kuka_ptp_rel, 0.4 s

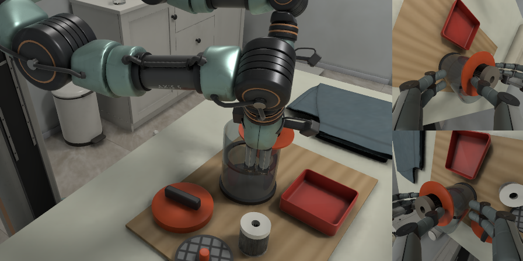R joints 57 3 41 32 -99 91, 674 -151 967, -1 50 -87, 2 -87 -50, 45, tips 0 -33 146, 12 29 147, -12 29 147. L joints 59 -13 37 22 -89 104, 671 -16 968, 2 -50 -87, 2 -87 50, 45, tips 0 33 146, 12 -29 147, -12 -29 147. Torso joints 756. Base. Camera 720 -687 1372, -25 78 -57, 95 30 0

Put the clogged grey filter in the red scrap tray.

R: PTP_REL {A1 -0.48, A2 1.05, A3 3.96, A4 0.22, A5 -2.78, A6 -0.32}
R: GRIP(76.7)
R: SET_thumb({thumb_x 0.0, thumb_y -11.5, thumb_z -2.3})
R: SET_index({index_x 0.0, index_y 12.8, index_z 0.1})
R: SET_middle({middle_x 0.0, middle_y 12.9, middle_z 0.1})
L: PTP_REL {A1 -2.97, A2 2.00, A3 7.59, A4 1.37, A5 -4.30, A6 -1.39}
L: GRIP(53.6)
L: SET_thumb({thumb_x 0.0, thumb_y -3.5, thumb_z -1.0})
